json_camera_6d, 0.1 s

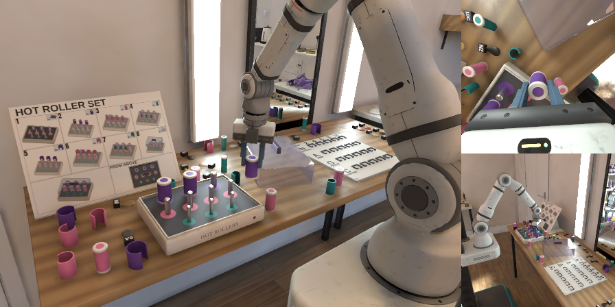R 61 25 946, -3 90 42, 98 12 -18, 37. Base. Camera 533, 3 -91 -41
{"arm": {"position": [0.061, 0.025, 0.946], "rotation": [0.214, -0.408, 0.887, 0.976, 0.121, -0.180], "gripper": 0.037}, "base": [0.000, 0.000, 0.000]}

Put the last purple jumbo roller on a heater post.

{"arm": {"position": [0.033, -0.005, 0.928], "rotation": [-0.080, -0.423, 0.903, 0.996, -0.003, 0.086], "gripper": 0.027}, "base": [0.000, 0.000, 0.000]}
